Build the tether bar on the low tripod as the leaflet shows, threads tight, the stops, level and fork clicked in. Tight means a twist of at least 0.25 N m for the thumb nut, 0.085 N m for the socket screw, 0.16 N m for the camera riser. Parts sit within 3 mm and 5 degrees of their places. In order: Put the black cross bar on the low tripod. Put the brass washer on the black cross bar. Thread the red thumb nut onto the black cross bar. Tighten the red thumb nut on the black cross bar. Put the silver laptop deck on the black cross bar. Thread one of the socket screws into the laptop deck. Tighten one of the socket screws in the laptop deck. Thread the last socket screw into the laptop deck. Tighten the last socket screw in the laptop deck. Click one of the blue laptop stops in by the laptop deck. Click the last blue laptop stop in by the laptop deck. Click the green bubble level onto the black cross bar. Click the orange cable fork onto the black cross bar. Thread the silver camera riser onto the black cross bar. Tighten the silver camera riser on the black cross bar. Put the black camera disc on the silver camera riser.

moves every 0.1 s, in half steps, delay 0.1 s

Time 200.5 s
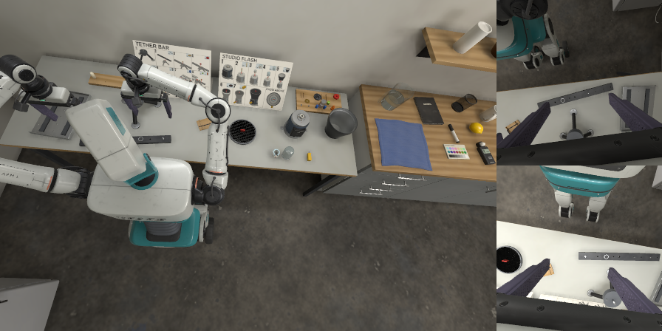C568 R422718385500600500400500502128e491671365 L350713369500600500400500502128e313664307

hold
R500494500 L500494500
R500480500e500482500 L500480500e500482500
R500464500e500464500 L500464500e500464500
R500454500e499456499 L500454500e500456500
R500452500e499456499 L500452500e503456500
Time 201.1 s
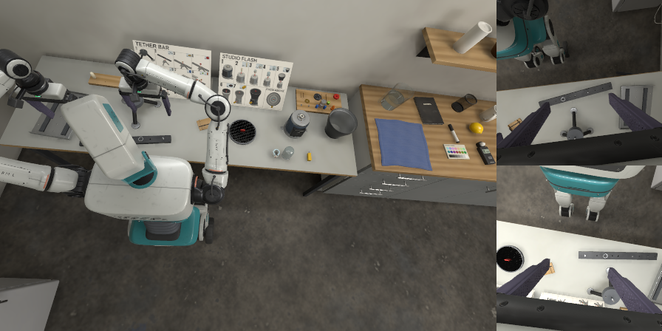C568 R422711385500600500400500503128e491664364 L350706369500600500400500502128e314658307

R500456500e499458499 L500456500e501458499
R500466500e501462501 L500466500e499462499
R500480500e504470504 L500480500e494470500
R500494500
hold
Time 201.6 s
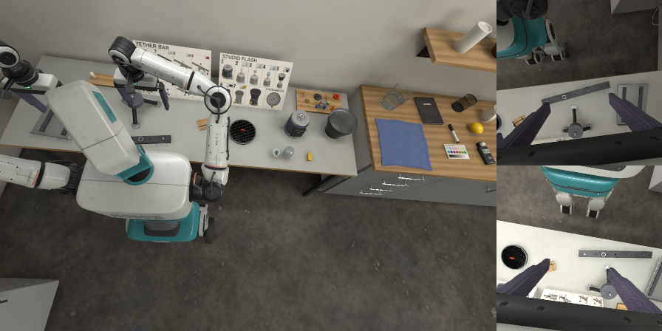C568 R422703385500600500400500502128e491656364 L350698369500600500400500502128e313649307

hold
hold
hold
hold
L496500498
L489502497501500499500
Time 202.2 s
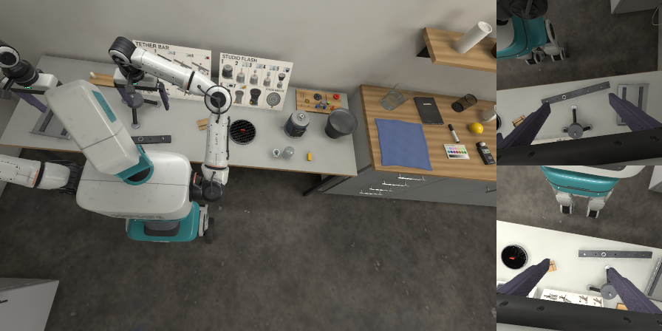C568 R422703385500600500400500502128e491656365 L350698369500600500400500502128e313649306

L482504495e492510485
L475508493501500499500e493512480
L469510492503500497500e486518475
L465512491503500495500e482522473
L461518486503500495500e479528470
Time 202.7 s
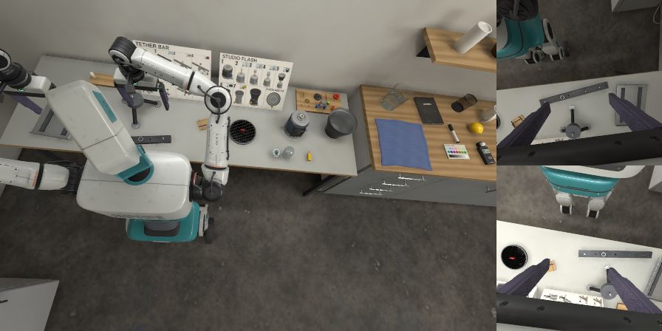C568 R422703385500600500400500502128e491656365 L344700368503600502400503502128e309654301

L460524485503502495500e478534469
L460528485503504495500e476540470
L463534485502506493500e476544473
L467540487502510493500e476548476
L472546487503514492500e476554479
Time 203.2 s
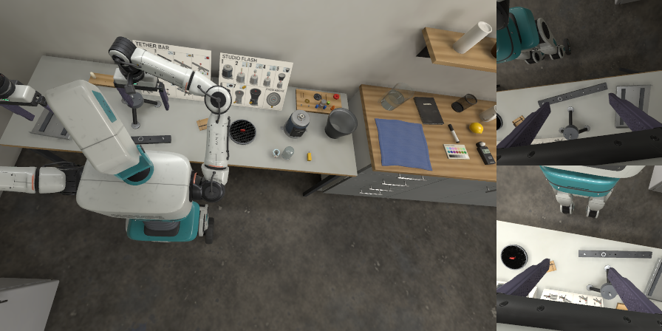C568 R422704385500600500400500503128e491656365 L333708364510599505401510506128e302667293

L479550489503516492500e475558484
L486554494502520490500e475560493
L497558497502524490500e477562501
L506558500502528493500e478562509
L514558504503530495500e480562520
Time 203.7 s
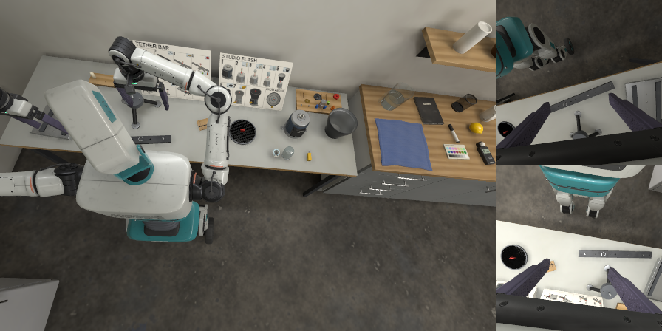C568 R422704385500600500400500502128e491656365 L329723362521598505405519526128e295684291

L524556508503534495500e482560524
L529552512504538496500e485554535
L533546513506540500500e488548540
L537540515507542502500e490540546
L537536515505542503500e493530549
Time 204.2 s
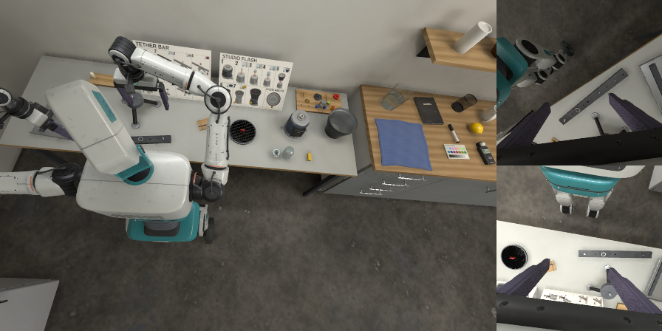C568 R422703385500600500400500503128e491656365 L336736365525597501419521555128e292696298

L536532516505542506500e494520551
L535528515507542507500e500514548
L532524512507540507500
L528520510506538510500
Re499500501 L523516511505536512500e505496541
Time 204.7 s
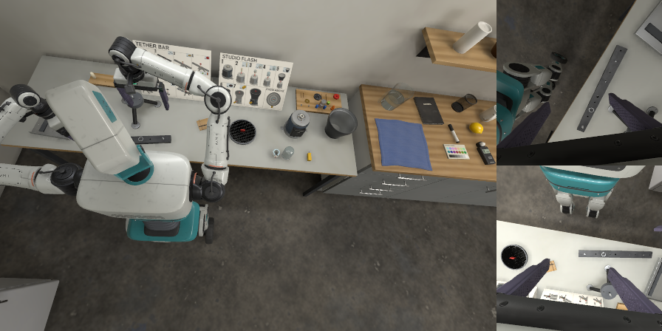C568 R422703385500600500400500503128e491656365 L347746369518598497450512586128e292702314

L518512511505532512500e505488536
L515510511506534513500e506484534
L512508508505528512500e507486529
L507506505504522510500e506488522
L504504504504520510500e506486519
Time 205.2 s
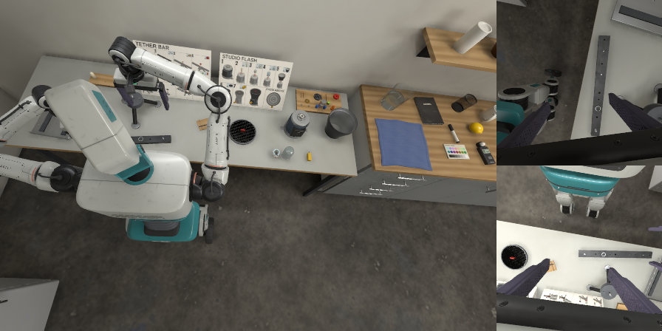C568 R422703385500600500400500502128e491656365 L351748371507600498476503597128e293699323

L503502503502516509500
L501500504502510506500
L500502503501506504500
hold
L500500500500502500500
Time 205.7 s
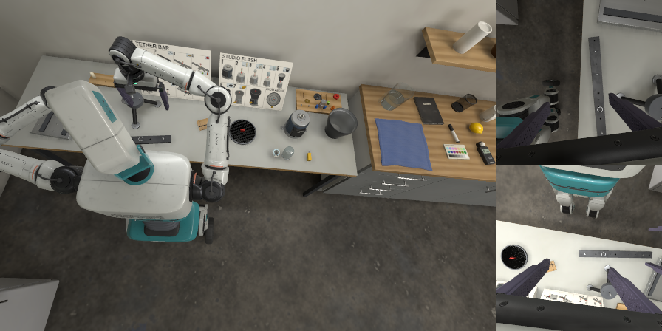C568 R422703385500600500400500503128e491656365 L351749372500600500486500599128e294697326

hold
hold
R521508497500506500500 L506514513500500500489
R547518496500514500500 L514532528500500500469
R571526496500518500500 L522548542e512492538
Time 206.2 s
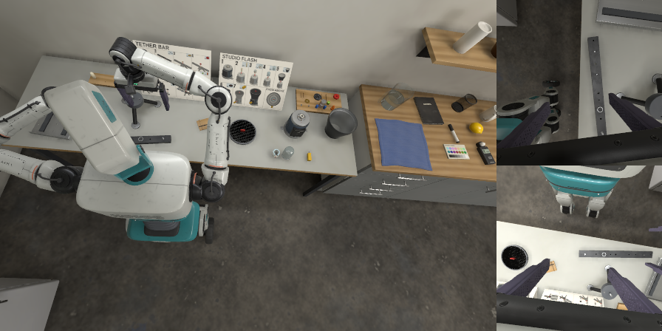C568 R425705385500600501400500506128e497657365 L352751374500600500487500599128e295697329

R587530492500522500500 L524560554500502500460e517496549
R593534490500526500500 L525566561500502500460e521502556
R596534490497528500500e595516477 L526570560500502500460
R597534492497526500500e591518473 L524574554501502499473
R598534490499526499500e588524467 L520582544503502500492
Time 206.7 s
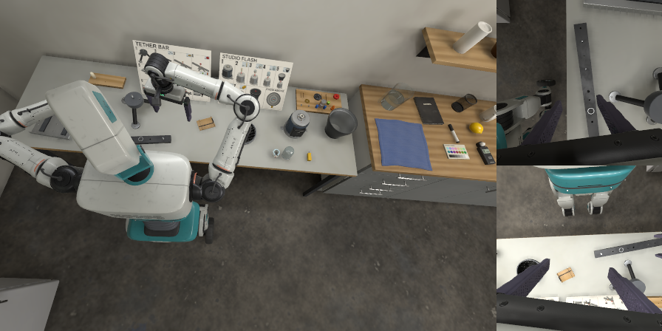C568 R449714382499600501404499529128e523661359 L359769389500600499489501599060e301698344

R598536490499528499500e584530463 L513586526503500500500
R597534492499528499500e580534458 L505582512
R596534490499526499500e576538454 L501566504
R596536490499526499500e572540449 L500544500
R597536492499526499500e568542445 L500522500
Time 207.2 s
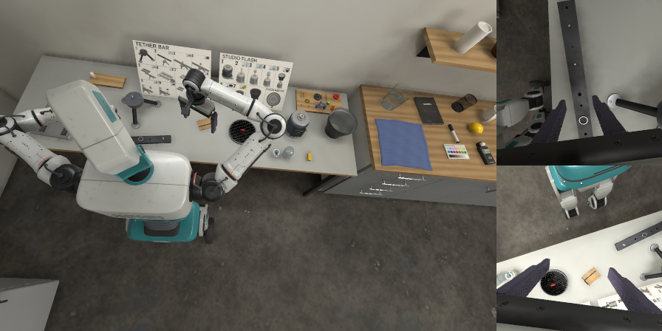C568 R476724379499600500415499552128e546671346 L361790394500600499489501599058e304704349

R598534490500526497500
R597534489500526497500
R596536490499526499500
R597536492499528499500 L500500500
R597534492500528500500
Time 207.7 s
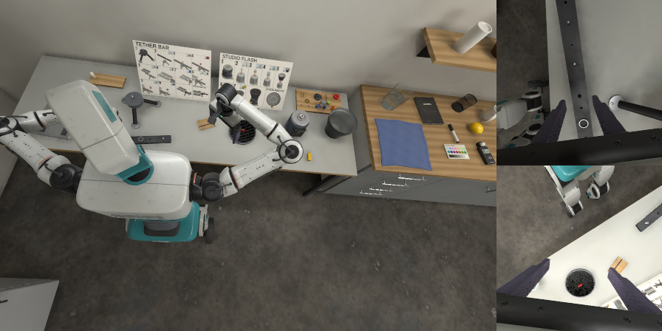C568 R500732376499600500429499570128e559683332 L361791394500600500489500599058e304704349

R596534490500526500500
R596536490500526497500
R593534493500526497500
R587530492500524497500
R570524494499518499500
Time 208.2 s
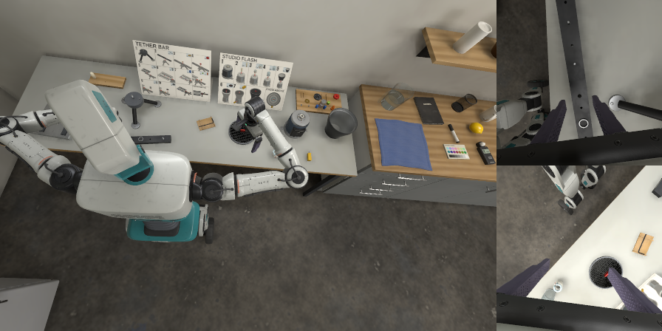C568 R527742373499600500450499586128e566698313 L361791394500600500489500599058e304704349

R548516497499512499500
R523508499500508497500
R507502499
hold
hold
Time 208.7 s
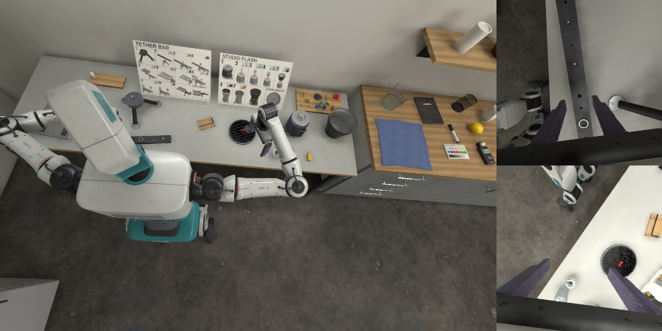C568 R538746372500600500460500591128e567702306 L361791394500600500489500599058e304704349

L500520500
L499540501
L499550501
L500550500
L501544499
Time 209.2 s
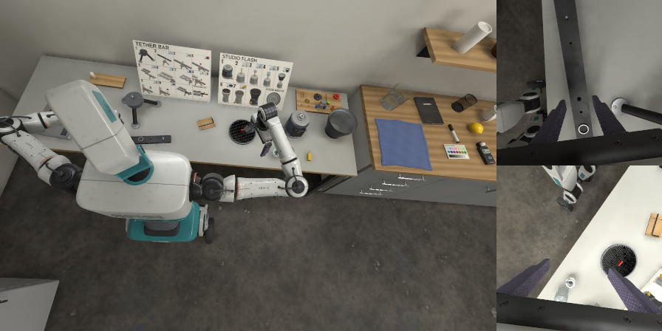C568 R538746372500600500459500591128e567702306 L361800394500600500489500599058e306708351

L501536501
L500522500
hold
hold
L501498501500500500460
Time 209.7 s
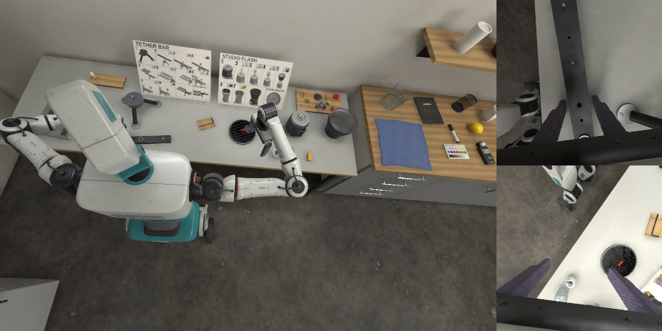C568 R538746372500600500459500591128e567702306 L361806394500600500489500599058e306710352

L501500501500500500460
L500500500500500500460
hold
L500500500500500500490
L500500500500500500490
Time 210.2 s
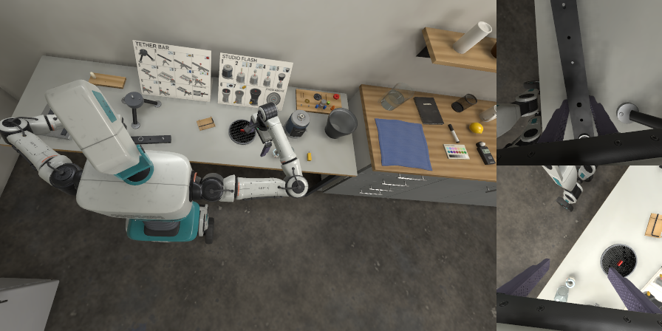C568 R538746372500600500459500591128e567702306 L361806394500600500489500599044e306710352

L500500500500500500490
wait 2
L500476500
L499448501
L502416509
L503396513501502499500
L506400537501504499500
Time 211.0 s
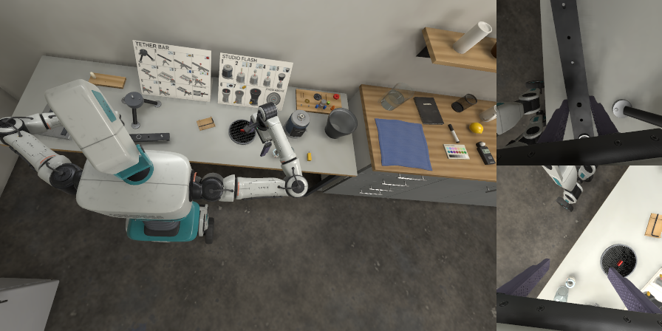C568 R538746372500600500459500591128e567702306 L361797394500600500489500599044e305707350

R500500500 L509416564500506500500
L513436587500506500500e541472552
Re500500500 L516450596501506501500e548476557
L515454599503508500500e552482556
L514456597503508500500e556488554
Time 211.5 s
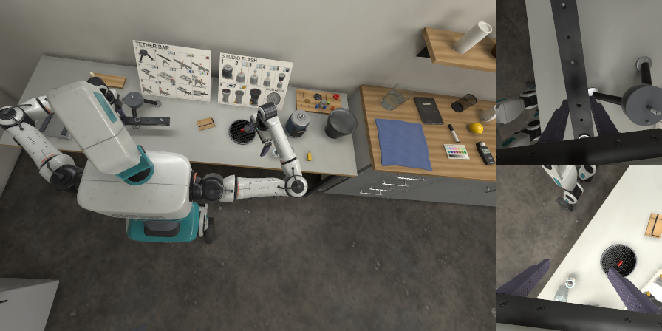C568 R538746372500600500459500591128e567702307 L365776415500600499496501600044e315699362

L514456597503506500500e562486552
L515456599503506500500
L513456596504508502500
L513462587504506502500
L509490559503504503500
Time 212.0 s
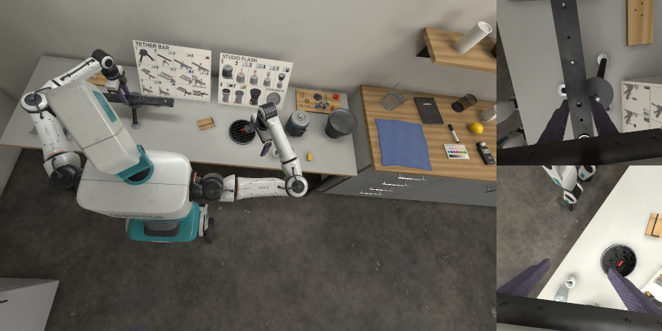C568 R538746372500600500459500591128e567702307 L369766441501600499504501600044e336697376

L504516529
L497516508
hold
L500492500501500499500
hold
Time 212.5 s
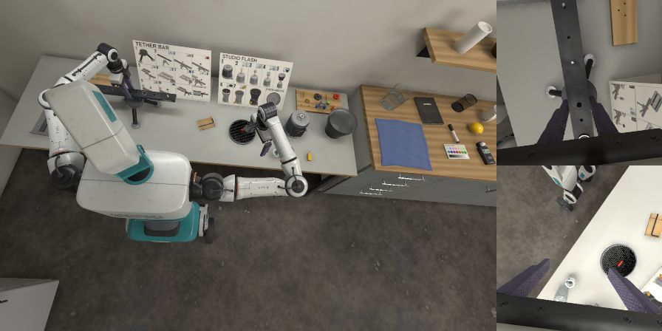C568 R538746372500600500459500591128e567702307 L370768447500600500505500600044e340699378

hold
L499500499
L500504497
L501506499499500501500
L500504500
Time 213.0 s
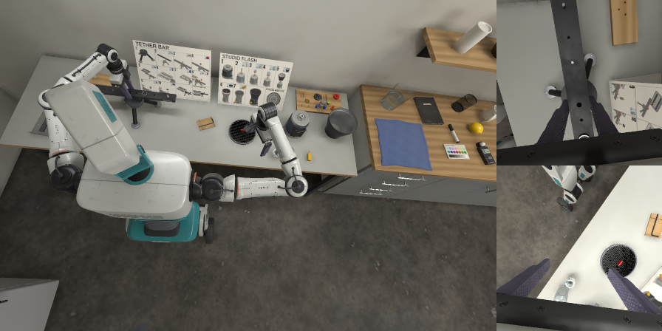C568 R538746372500600500459500591128e567702307 L370770447500600500505500600044e340700378

L501504499
L500504500
L499506499
L501506499
L501504499
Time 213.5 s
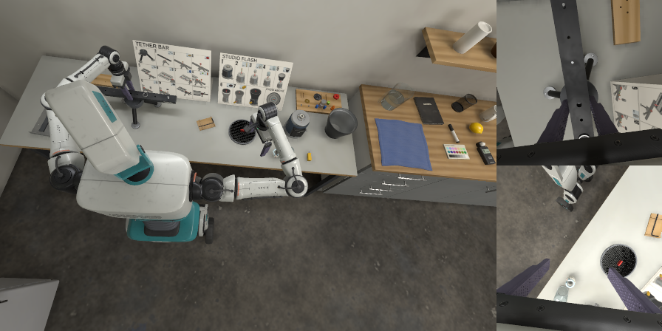C568 R538746372500600500459500591128e567702307 L370773447500600499505501600044e341701378

L501504499
L500504500
L500504500
L501504499e500500500
L501504499e501500501
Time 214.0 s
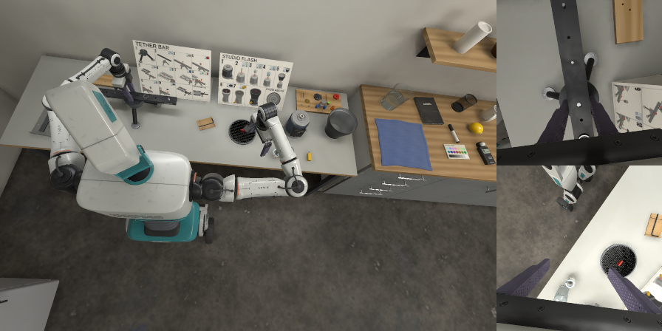C568 R538746372500600500459500591128e567702307 L370776447500600499505501600044e341703378

L501506499e503502503
L500506500e501504501
L500504500
L501500499
L501496499500498500500
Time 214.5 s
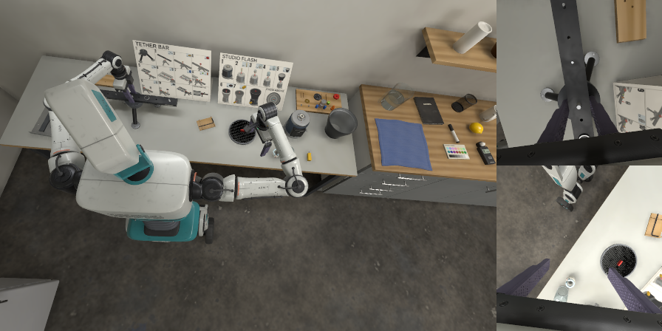C568 R538746372500600500459500591128e567702306 L370779447500600499505501600044e341704378

hold
hold
L500500500500500500514
hold
hold
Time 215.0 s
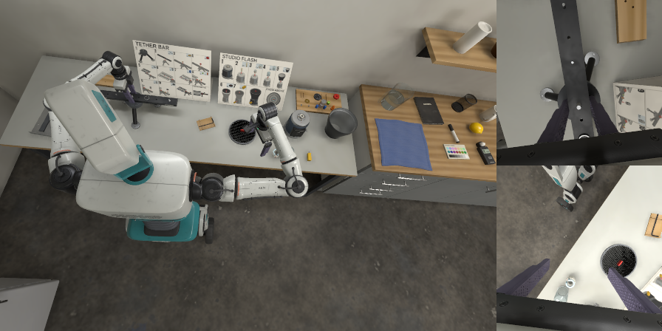C568 R538746372500600500459500591128e567702306 L370779447500600500504500600046e341704378

hold
hold
hold
L500502497
hold
L500484500
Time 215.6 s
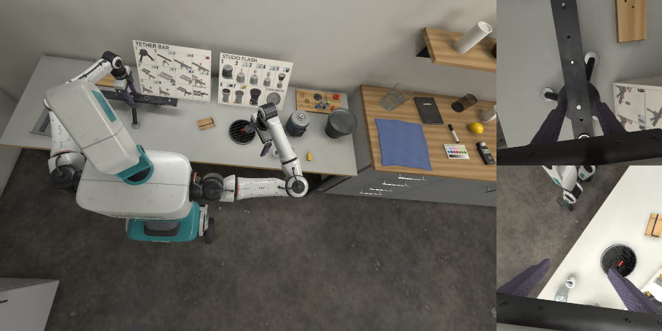C568 R538746372500600500459500591128e567702306 L370779447500600500504500600058e341704378

L497462500
L475456490500484500500e475470487
L445462474500462500497
L426472464500448500500
L416482460499442499500
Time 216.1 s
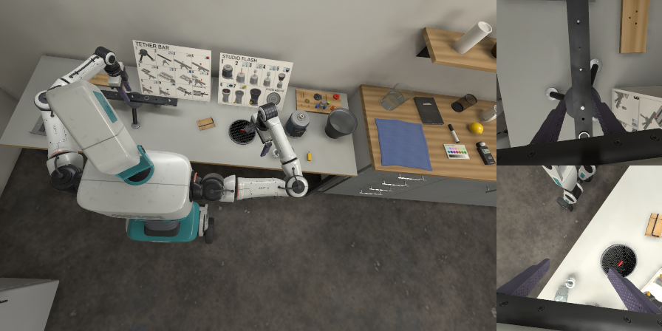C568 R538746372500600500459500591128e567702307 L362770444499600500485500599058e330698373

L413488459499440499500
L413488459499440499497
L412488458499440501500e445490450
L410488459499440501500e451490450
L413488459500440500500e453498450
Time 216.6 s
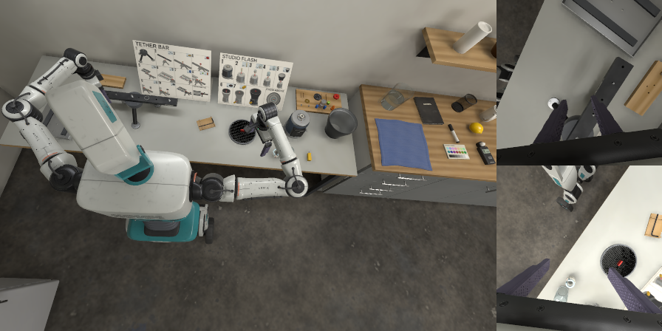C568 R538746372500600500459500591128e567702307 L337766433500600500433500575052e313696360

L412488458500440500497e456500448
L414490461499442501500e466500455
L421490463497444500500e473500460
L437492471499456499500e479496468
L455494479500470500500e486498478
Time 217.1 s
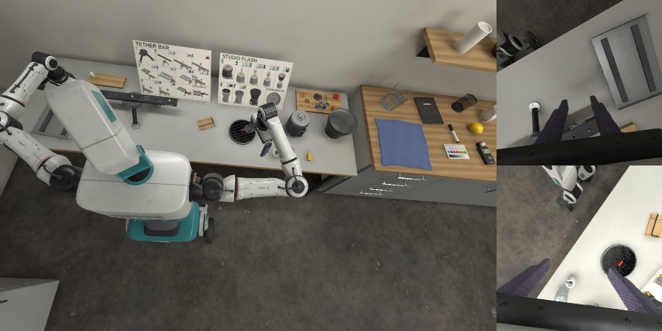C568 R538746372500600500459500591128e567702306 L314763422500600500404500528049e303696347

L475496487500482500500
hold
L500500500
hold
hold
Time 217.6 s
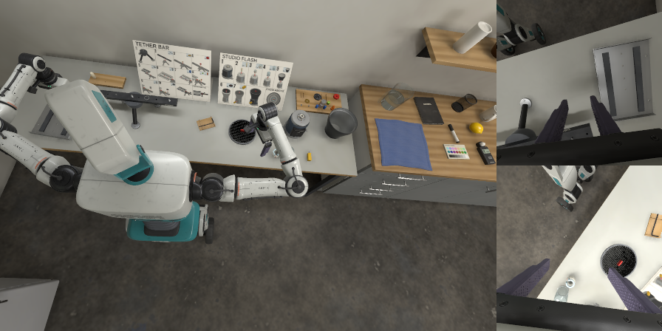C568 R538746372500600500459500591128e567702306 L310763420501600500402501517049e302696345

B499500496
B496500488
B493500478
B491500469
R501500499 L501498501 B488501460
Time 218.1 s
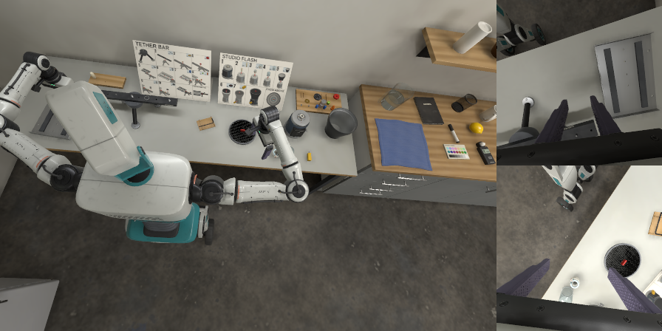C568 R542746365500600500464500593128e567702295 L316763424501600500403501522049e306696350

R501500499 B485501452
L503500500 B483501444
R500500497 B481501437
B480501432
L500500500501500501500 B478501428
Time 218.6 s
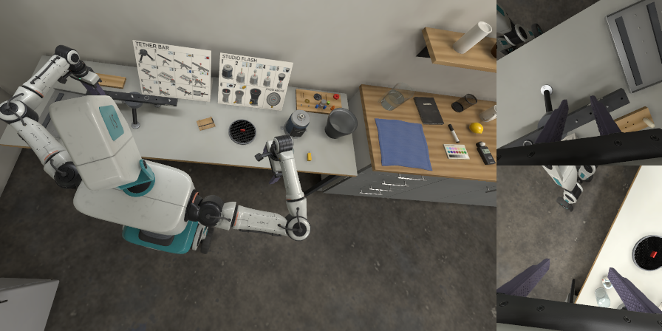C568 R553746330500600500484500599128e563702255 L345763436501600500409501542049e321696367

B477502424
R500500497 B477502422
B477502421
L501500501 B476501421
B477501423
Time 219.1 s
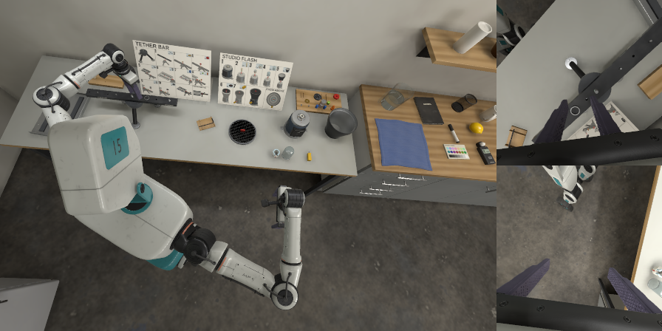C568 R557746279500600500514500599128e544702203 L389763442500600500426500567049e346696383

B478502427
R500500503500500500500 B479502431
R500498503 B480501435
L497500500 B483501441
B485501449
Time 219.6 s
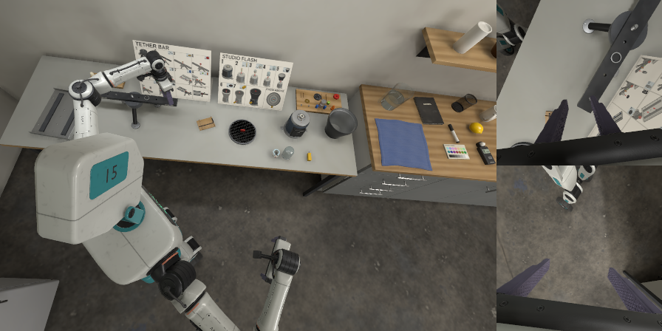C568 R547746234500600500540500592128e515702165 L429763435500600500446500584049e370696390

R500500503 B487500457
B490500466
B492500475
L499500501 B495500484
R500500503 L496500501
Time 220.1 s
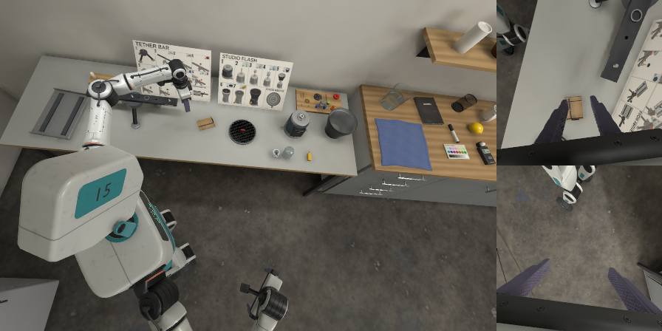C568 R537746212500600500552500585128e499702151 L447763428500600500459500591049e382696391

B504500498
B511500496
B518500492
B525500489
B532500486
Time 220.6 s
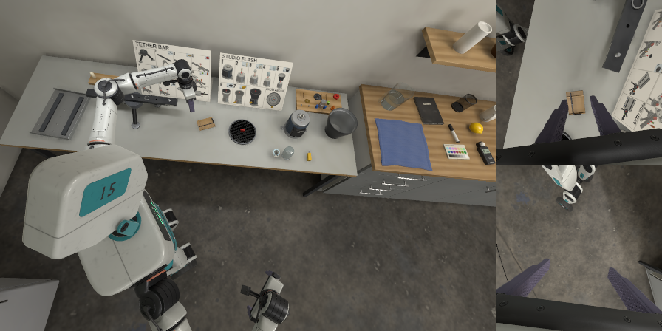C568 R541746212500600500554500584128e503702153 L455762430500600500461500592049e391696396

L501502501 B539499484
B545499481
B550499479
L503500500 B555499477
B559499475
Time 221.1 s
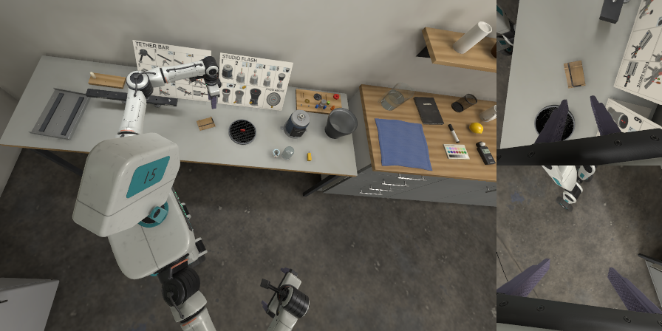C568 R558746216500600500560500580128e517702159 L488763439500600500467500594049e423696410

B563499473
B566498472
B568498471
B569498471
B570498470
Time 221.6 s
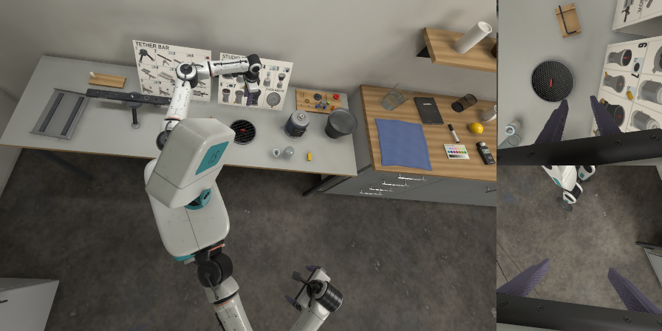C568 R581746218500600500567500574128e533702165 L533763447500600500476500597049e462696423

B570498470
B569498471
B567498472
B565498472
B562499474
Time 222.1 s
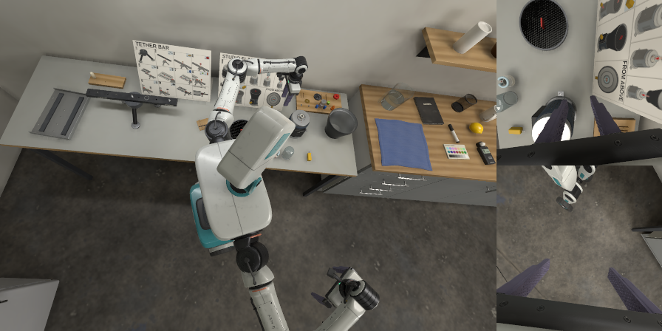C568 R609746218500600500575500566128e555702171 L588763451500600500487500599049e514696435

B558499476
B553499478
B548499479
B542499482
L497500500 B536499485
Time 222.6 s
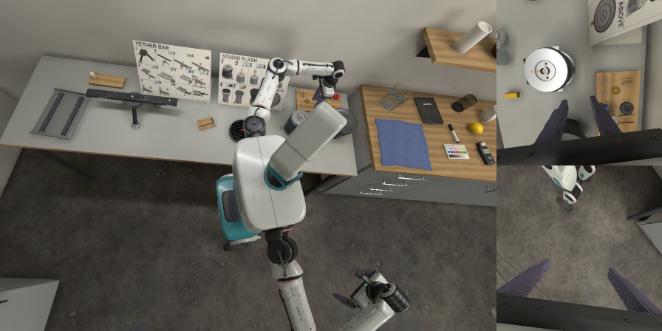C568 R632746216500600500581500559128e573702174 L632763449500600500497500600049e557696441

B529500487
B522500490
B515500494
B508500497
hold
